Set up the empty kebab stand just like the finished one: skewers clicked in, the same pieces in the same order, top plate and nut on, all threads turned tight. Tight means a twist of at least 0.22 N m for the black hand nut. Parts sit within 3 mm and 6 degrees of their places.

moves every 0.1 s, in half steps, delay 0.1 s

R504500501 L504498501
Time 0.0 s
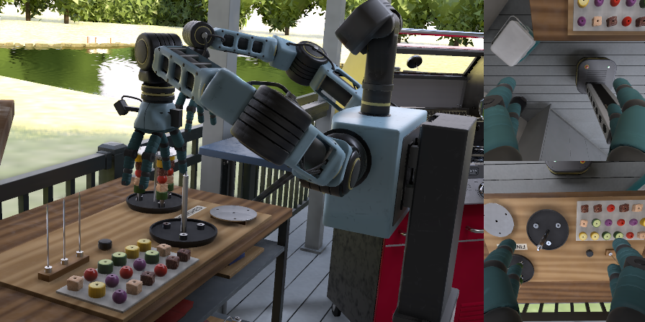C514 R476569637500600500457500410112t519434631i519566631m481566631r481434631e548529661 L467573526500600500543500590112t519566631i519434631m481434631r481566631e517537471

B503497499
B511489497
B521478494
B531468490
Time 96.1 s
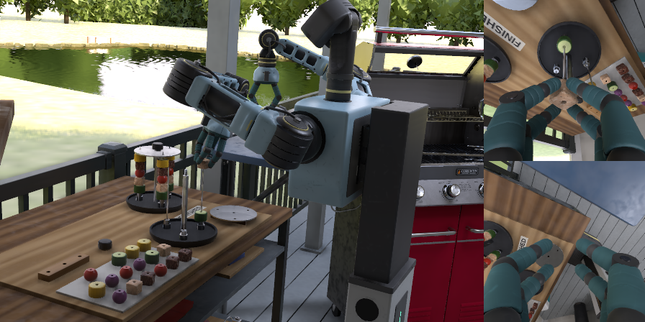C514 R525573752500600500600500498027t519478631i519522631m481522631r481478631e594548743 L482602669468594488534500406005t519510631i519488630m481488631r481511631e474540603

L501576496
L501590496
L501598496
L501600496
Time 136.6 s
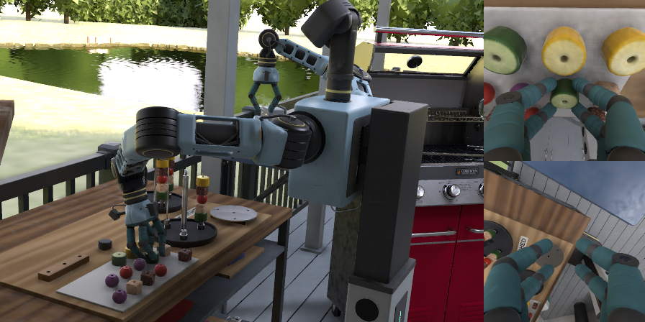C514 R525573752500600500600500498027t519478631i519522631m481522631r481478631e595548743 L455648609531594485542500591017t519517631i519483632m481482632r481517632e465560555

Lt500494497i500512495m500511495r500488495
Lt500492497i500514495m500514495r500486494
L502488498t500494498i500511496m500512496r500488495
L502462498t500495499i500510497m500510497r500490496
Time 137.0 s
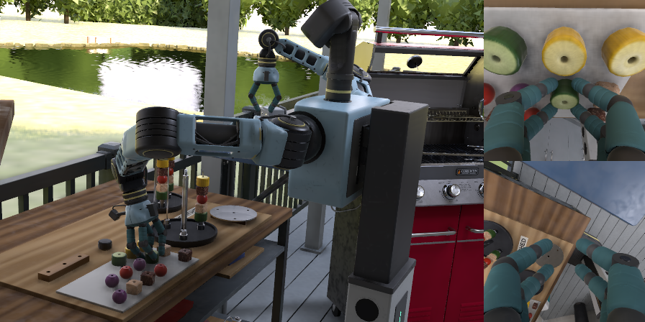C514 R525573752500600500600500498027t519478631i519522631m481522631r481478631e595548743 L454648609531594485542500591015t519516630i519485631m481484631r481516631e465560555

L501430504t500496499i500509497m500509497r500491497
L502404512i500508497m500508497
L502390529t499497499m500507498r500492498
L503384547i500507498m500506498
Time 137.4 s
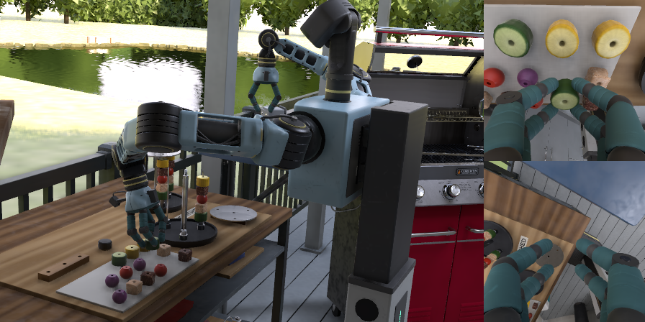C514 R525573752500600500600500498027t519478631i519522631m481522631r481478631e595548743 L454637610531594486542500591015t519516630i519485631m481484631r481515631e466557553

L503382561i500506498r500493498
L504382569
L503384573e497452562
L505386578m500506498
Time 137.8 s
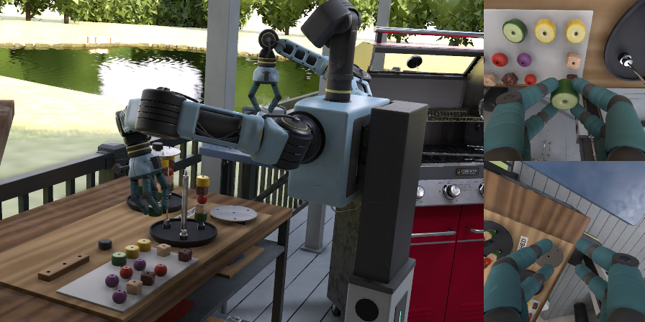C514 R525573752500600500600500498027t519478631i519522631m481522631r481478631e595548743 L455618620530594485542500591015t519516630i519485631m481484631r481515631e465551557

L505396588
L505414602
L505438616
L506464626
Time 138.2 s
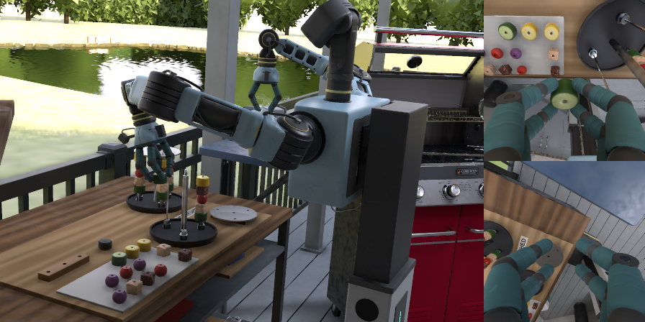C514 R525573752500600500600500498027t519478631i519522631m481522631r481478631e595548743 L455602635531594485542500591015t519516630i519485631m481484631r481515631e465544569

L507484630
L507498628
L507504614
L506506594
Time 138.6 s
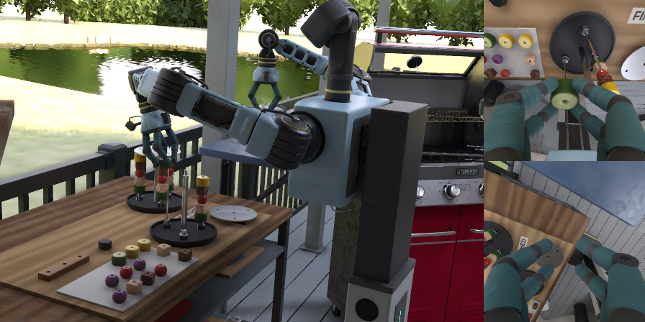C514 R525573752500600500600500498027t519478631i519522631m481522631r481478631e595548743 L456598656531594485543501591015t519516630i519485631m481484631r481515631e467544591

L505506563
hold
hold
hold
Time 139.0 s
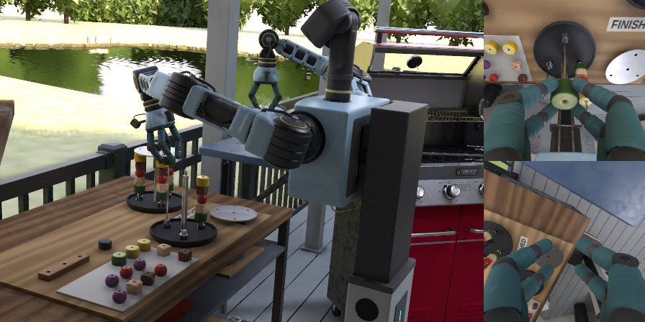C514 R525573752500600500600500498027t519478631i519522631m481522631r481478631e595548743 L457599667531594485543500591015t519516630i519485631m481484631r481515631e472547605

L501500496
hold
hold
L501504496
L499512496
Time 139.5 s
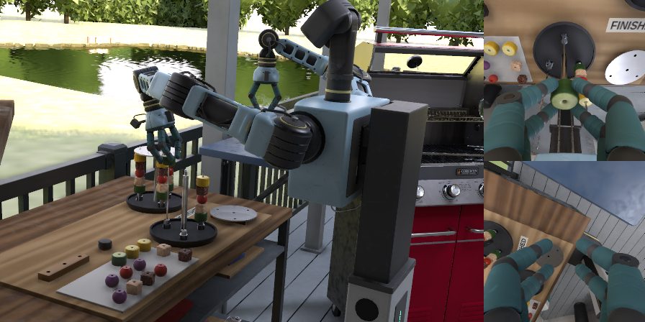C514 R525573752500600500600500498027t519478631i519522631m481522631r481478631e595548743 L457599667531594485542500591015t519516630i519485631m481484631r481515631e472548605

L499528494
L501546496
L503570496e495524505
L503592496
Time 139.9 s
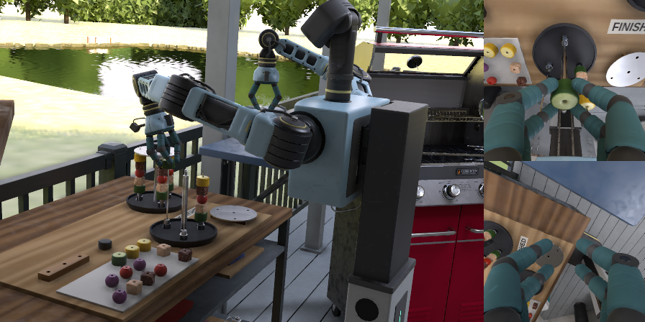C514 R525573752500600500600500498027t519478631i519522631m481522631r481478631e595548743 L456603667531594485542500591015t519516630i519485631m481484631r481515631e472549605

L503608496
L501616496
L501618496
L501616496500500500500t500498499i500504498m500504498r500495498
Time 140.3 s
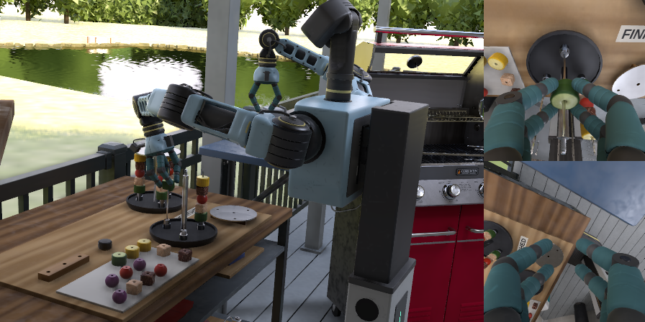C514 R525573752500600500600500498027t519478631i519522631m481522631r481478631e595548743 L457619667531594485542500591015t519516630i519485631m481484631r481515631e471556606

L501600496t500499500i500501500m500501500r500498500
L501580496t500501500i500499500m500499500r500501500
L500550498t500503500i500497500m500497500r500503500
Lt500504500i500496500m500496500r500504500
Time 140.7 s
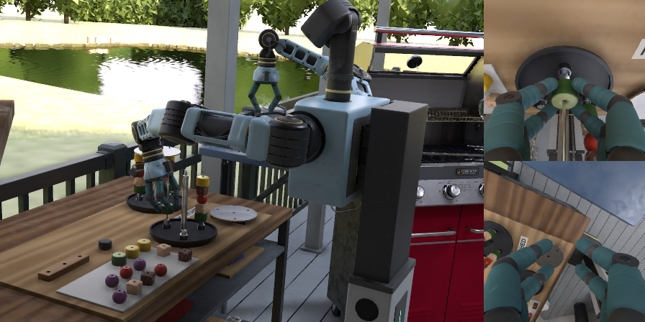C514 R525573752500600500600500498027t519478631i519522631m481522631r481478631e595548743 L457637667531594485543500591016t519517631i519484631m481483631r481516631e471565608

hold
L503500496t500501500
Li500498500r500502500
Lt500501500
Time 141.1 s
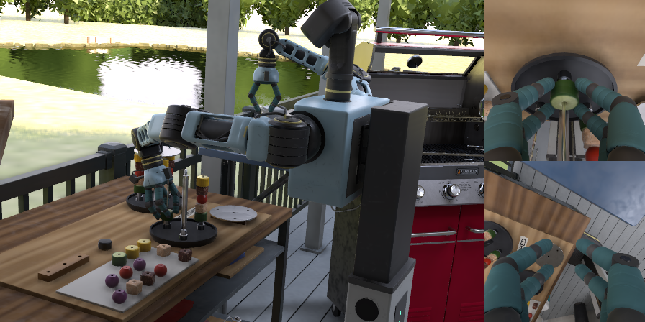C514 R525573752500600500600500498027t519478631i519522631m481522631r481478631e595548743 L457640667531594485543501591024t519520631i519481631m481480631r481520631e471567609

hold
Li500499500m500499500
hold
L501498494
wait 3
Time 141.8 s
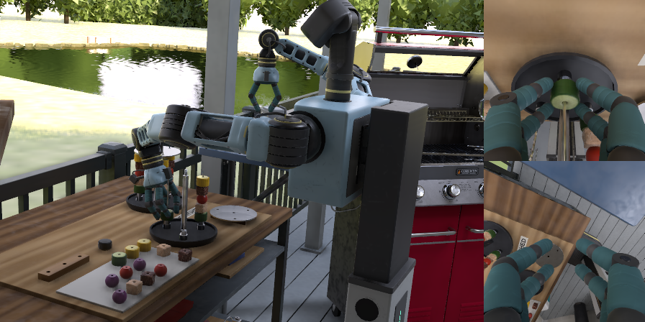C514 R525573752500600500600500498027t519478631i519522631m481522631r481478631e595548743 L457640667531594485542500591026t519521631i519479631m481478631r481521632e471567608

hold
L503468496
L503436496
L501396496
L501374496
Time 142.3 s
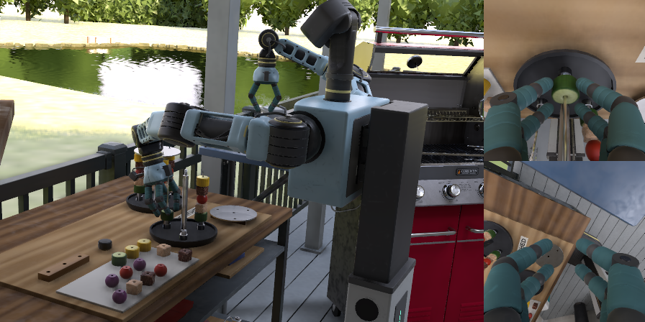C514 R525573752500600500600500498027t519478631i519522631m481522631r481478631e595548743 L457636667531594485542500591026t519521631i519479631m481478631r481521632e471564607

L501358496
L503356494i500501500r500498499e511430496
L505360481500494500500t500497500i500506499m500506499r500493498
L506374458500486500500t500498501i500502500m500503500r500498500
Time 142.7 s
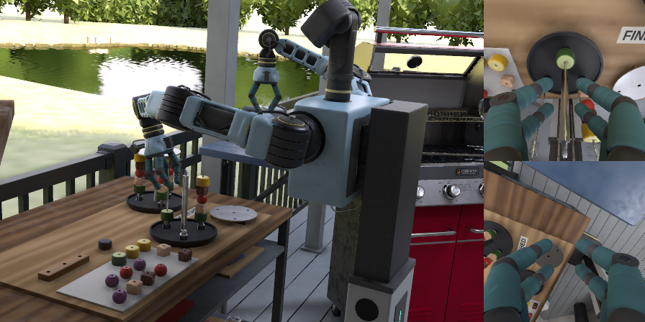C514 R525573752500600500600500498027t519478631i519522631m481522631r481478631e595548743 L457615667531594485542500591026t519521631i519479631m481478631r481521631e470554605

L508414420500470500500t500498500i500504499m500505499r500495499
L509456382500456498500i500499500m500499500r500502500
L511490358500444498500r500502500
L514512350500440498500r500502501
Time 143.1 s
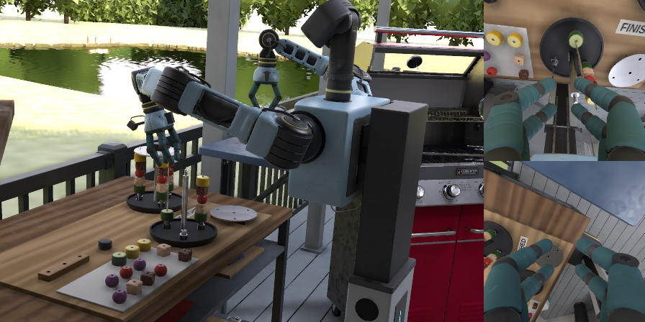C514 R525574752500600499600500498027t519478631i519522631m481522631r481478631e595548743 L457599657531594490530500595020t519519631i519482631m481482630r481517630e468543591

L517538359498446498500
L516564375498456498500
L513596401498472498500e509534396
L509618425e504542434
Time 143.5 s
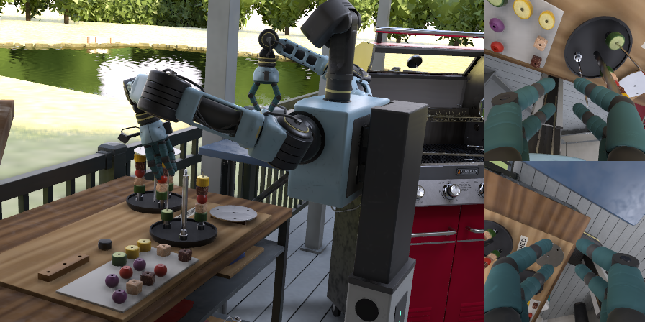C514 R525573752500600500600500498027t519478631i519522631m481522631r481478631e595548743 L459603635533594500500500600021t519518631i519481631m481481631r481519631e466543563

L508630443e500542462
L507630453
L506610462
L504586472500500500500
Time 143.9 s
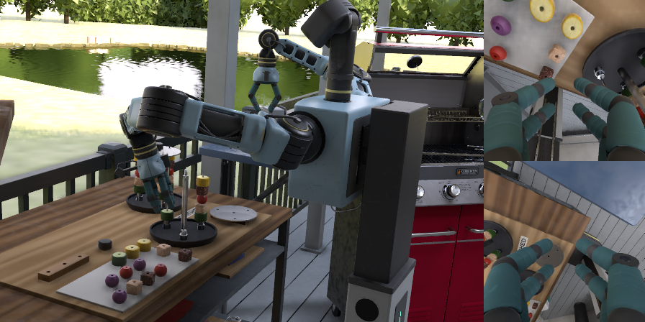C514 R525573752500600500600500498027t519478631i519522631m481522631r481478631e595548743 L460623624534594502493500600021t519518631i519481631m481481631r481519631e467550553

L505550482
L503526490
hold
hold
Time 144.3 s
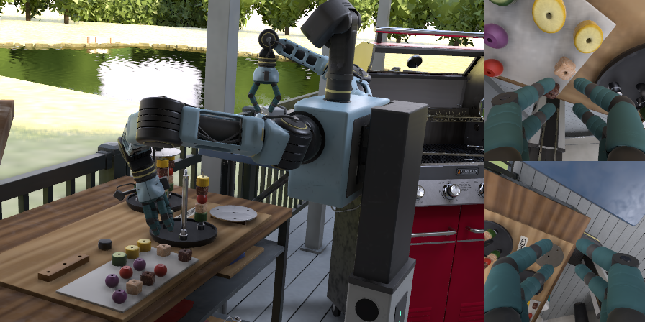C514 R525573752500600500600500498027t519478631i519522631m481522631r481478631e595548743 L460634621534594502493500600021t519518631i519481631m481481631r481519631e466554552

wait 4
L502498500
hold
hold
L500518500500496500500
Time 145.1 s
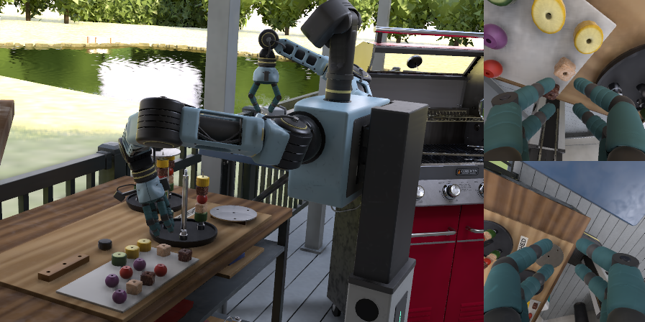C514 R525573752500600500600500498027t519478631i519522631m481522631r481478631e595548743 L460634621534594502493500600021t519518631i519481631m481481631r481519631e466554552

L500536500500494500500
L500554498500494500500
L500560498t500496501i500504501m500504501r500494500e493538509
L500558498502496500500
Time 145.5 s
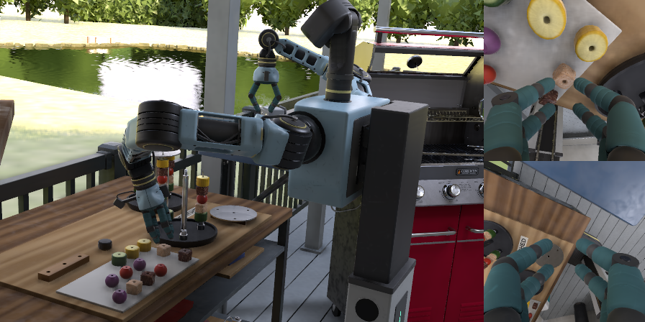C514 R525573752500600500600500498027t519478631i519522631m481522631r481478631e595548743 L460640621534594503491500600021t519518631i519481631m481481631r481519631e465556553

L502550498t500495500i500505500m500504500r500494500
L502532498t500494500i500506500m500506500r500494500
L502514498500500502500t500494500i500506500m500506500r500494500
L502504498t500494500i500501500r500499500
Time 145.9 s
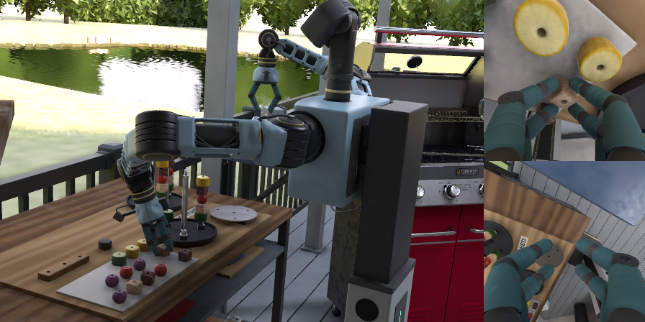C514 R525573752500600500600500498027t519478631i519522631m481522631r481478631e595548743 L460648621535594504489500599009t519512631i519487631m481486631r481512632e465562554

Lt500498499i500504498m500504498r500495498
Lt500495497i500510496m500508496r500490496
Lt500493495i500515493m500513493r500486493
L500484498t500493496i500513494m500511495r500488494
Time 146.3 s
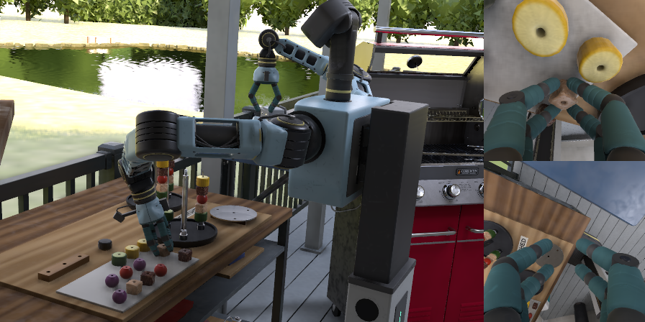C514 R525573752500600500600500498027t519478631i519522631m481522631r481478631e595548743 L460648621534594503490500599006t519510631i519488631m481488631r481510631e465562555

L500456498t499495498i500510496m500509496r500490496
L500422502500498500500i500508497m500508497r500492497
L501396506500494500500t499496499m500507497
L502378514500488500500r500492497
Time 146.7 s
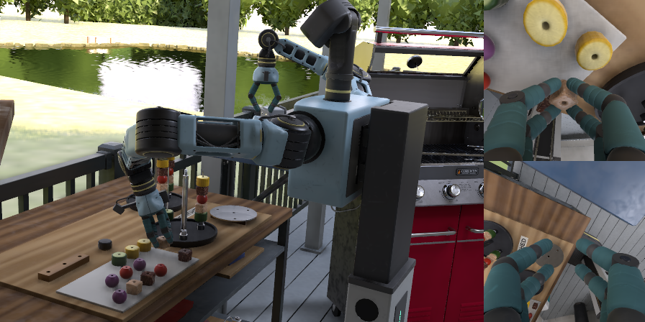C514 R525573752500600500600500498027t519478631i519522631m481522631r481478631e595548743 L460641621534594504489500599005t519510630i519489631m481488630r481510631e465560553

L500366524500482500500i500507498e509454495
L499360532500478498500r500493497e507450505
L498358538500476498500e506448515
L496366552500476498500i500507497m500507498e502450531
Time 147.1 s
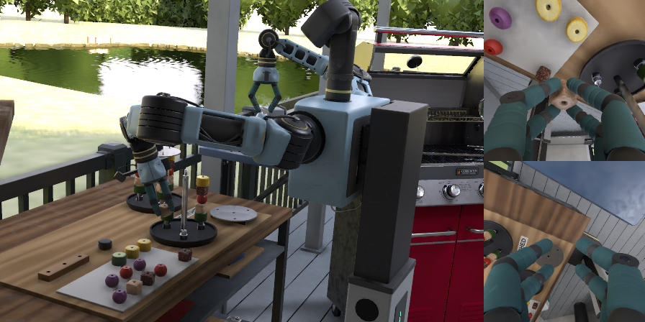C514 R525573752500600500600500498027t519478631i519522631m481522631r481478631e595548743 L460619625533594507479500598006t519510631i519488631m481488630r481510631e467553551

L495380572500478498500t500496498e496452556
L496408598500484498500m500506498
L492442620500490500500
L490472634
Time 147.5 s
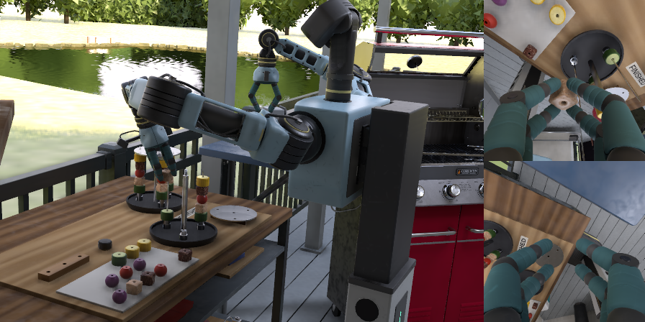C514 R525573752500600500600500498027t519478631i519522631m481522631r481478631e595548743 L459601638532594511468500595006t519510630i519488631m481488631r481510631e467545558

L489492640
L493502626
L495504604
L498504570
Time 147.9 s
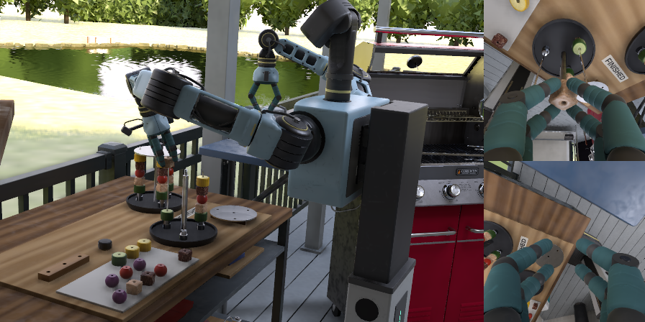C514 R525574752500600500600500498027t519478631i519522631m481522631r481478631e595548743 L457599660533594510467501594006t519510630i519488631m481488631r481510631e466543579

hold
L500502512
hold
hold
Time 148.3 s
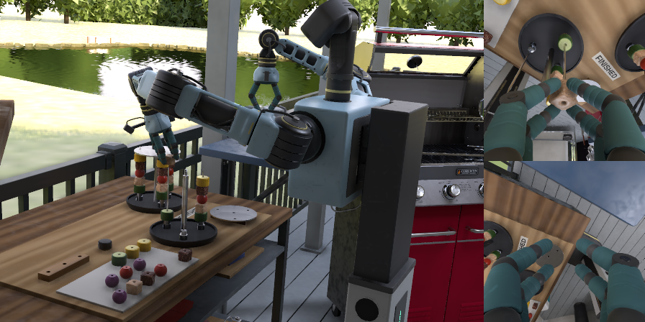C514 R525573752500600500600500498027t519478631i519522631m481522631r481478631e595548743 L457599667532594511467500594006t519510630i519488631m481488631r481510631e467545589

hold
hold
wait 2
L501500494
hold
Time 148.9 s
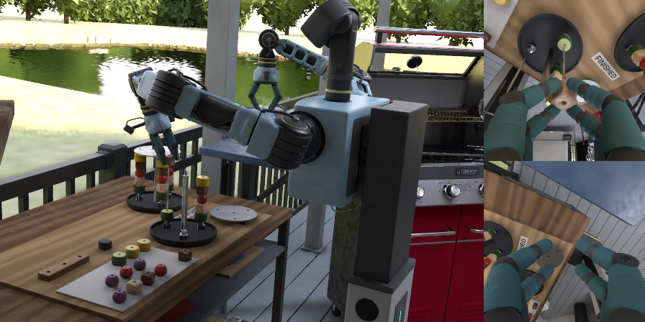C514 R525573752500600500600500498027t519478631i519522631m481522631r481478631e595548743 L457599667532594511467500594006t519510630i519488631m481488631r481510631e467545589

hold
hold
L500504498
L500510498
L500524498
